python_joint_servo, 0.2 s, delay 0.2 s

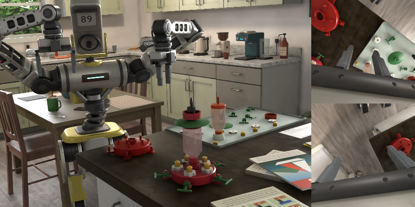R joints 154 46 -108 111 -40 102 -117, 291 -178 305, 0 0 -100, 0 100 0, 110. L joints 148 49 -121 110 -52 93 -94, 359 217 233, 0 0 -100, -55 83 0, 45. Torso joints 407. Base. Camera 1742 -346 486, -91 34 -22, 36 93 -5
right.servo_j([2.680, 0.794, -1.893, 1.930, -0.694, 1.784, -2.035])
right.gripper.move(0.110)
left.servo_j([2.583, 0.850, -2.117, 1.922, -0.904, 1.626, -1.649])
left.gripper.move(0.045)
torso.move(0.407)
base.move(0.000, 0.000, 0.000)

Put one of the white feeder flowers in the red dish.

right.servo_j([2.679, 0.794, -1.894, 1.931, -0.695, 1.783, -2.035])
left.servo_j([2.485, 1.131, -2.168, 2.108, -1.134, 1.609, -1.194])
